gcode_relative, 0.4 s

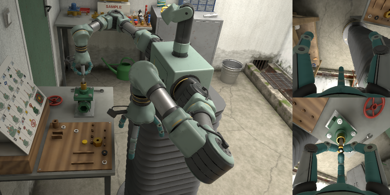R 395 -374 219, 0 0 -100, -1 -100 0, 15, tips 0 -16 133, 13 7 133, -14 8 132. L 278 298 366, 0 0 -100, 50 -87 0, 142, tips 0 82 147, 71 -41 147, -71 -41 147. Base. Camera 487 890 967, -29 -77 -57, -95 29 9

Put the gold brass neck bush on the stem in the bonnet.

T1 G91 G1 X0.1 Y0.2 Z-31.8 A0.0 B0.0 C0.0 S0.7
T2 G91 G1 X-0.2 Y0.3 Z0.0
